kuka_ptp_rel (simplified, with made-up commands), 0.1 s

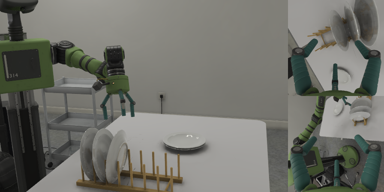R joints 89 47 -49 85 -52 91 -24, 479 -131 464, -2 82 -57, 96 -13 -23, 102. L joints 70 26 -36 64 -132 95 -23, 673 246 230, 37 -9 -93, -62 -76 -17, 101. Torso joints 697. Camera 1728 -178 598, -87 43 -25, 45 89 -4

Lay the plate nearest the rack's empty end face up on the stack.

R: GRIP(102.0)
L: PTP_REL {A1 -0.49, A2 -0.40, A3 -0.31, A4 -1.42, A5 -0.29, A6 -1.79, A7 -0.63}
L: GRIP(60.6)
